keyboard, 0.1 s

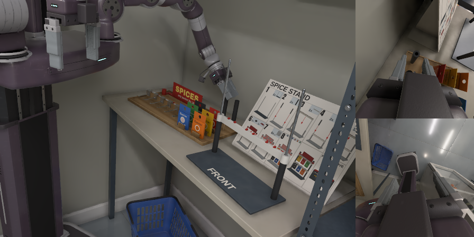R -201 183 674, 1 100 0, -47 1 -88, 94. L 283 450 1302, 55 70 -45, -62 -2 -79, 44. Base. Camera 601, 4 41 91, 99 -10 0

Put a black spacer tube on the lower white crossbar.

L> d4 f5 s4
